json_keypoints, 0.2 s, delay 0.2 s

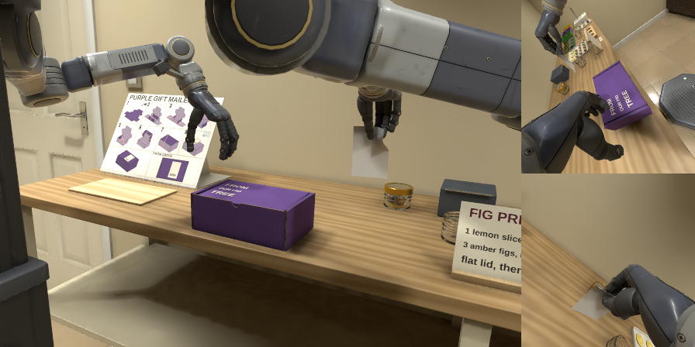R 599 -207 219, 34 2 -94, 94 5 34, 0, tips 14 44 123, 21 53 126, 3 55 125, -11 46 120, -27 50 109. L 495 143 162, -8 10 -99, -8 99 11, 73, tips 15 -3 124, 21 -91 126, 4 -91 126, -12 -91 122, -28 -92 108. Base. Camera -258 -387 329, 86 45 -23, 46 -89 2
{"right": {"points": [558.6, -208.9, 331.4, 589.9, -207.0, 215.2, 608.7, -206.0, 221.9], "thumb": [13.9, 44.4, 123.2], "index": [20.5, 52.8, 125.6], "middle": [3.3, 54.5, 125.4], "ring": [-11.3, 45.7, 120.2], "little": [-27.2, 50.2, 109.4]}, "left": {"points": [504.3, 131.1, 280.7, 491.7, 189.2, 166.6, 498.7, 97.2, 156.7], "thumb": [15.0, -2.9, 124.2], "index": [20.6, -90.7, 125.5], "middle": [4.3, -90.6, 125.6], "ring": [-12.3, -91.5, 121.5], "little": [-27.7, -92.4, 108.1]}, "base": [0.0, 0.0, 0.000]}

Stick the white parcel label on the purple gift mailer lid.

{"right": {"points": [501.8, -139.5, 328.0, 538.3, -136.9, 213.3, 556.7, -135.7, 220.9], "thumb": [20.1, 72.4, 108.1], "index": [19.4, 33.1, 116.3], "middle": [4.7, 41.9, 118.6], "ring": [-11.3, 45.6, 120.1], "little": [-27.3, 50.1, 109.4]}, "left": {"points": [504.3, 131.1, 280.8, 491.7, 189.3, 166.7, 498.7, 97.2, 156.8], "thumb": [14.9, -3.2, 124.2], "index": [20.5, -90.9, 125.5], "middle": [4.3, -90.4, 125.6], "ring": [-12.4, -91.3, 121.5], "little": [-27.7, -92.5, 108.4]}, "base": [0.0, -0.1, 0.000]}
